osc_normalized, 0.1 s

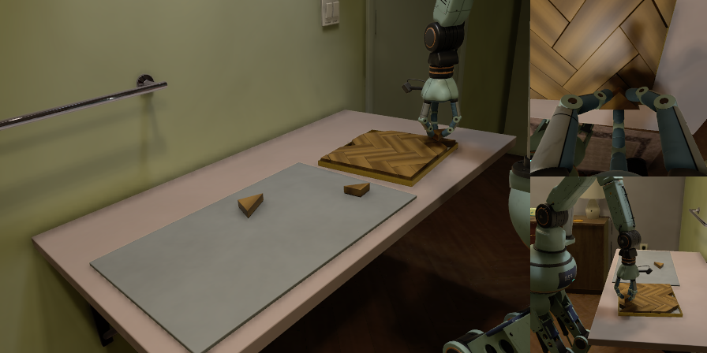R 414 -69 64, 0 1 -100, 0 -100 -1, 23, tips 0 -18 146, 17 10 146, -17 10 146. Base. Camera -490 783 478, 86 -32 -40, -38 -92 -9

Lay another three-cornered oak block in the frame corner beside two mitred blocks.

[-0.012, -0.061, -0.014, 0.011, 0.004, -0.037, 0.89, 0.000, 0.000, 0.000, 0.000, 0.000, 0.000, 0.000, 0.000, 0.000, 0.000, 0.000, 0.000]
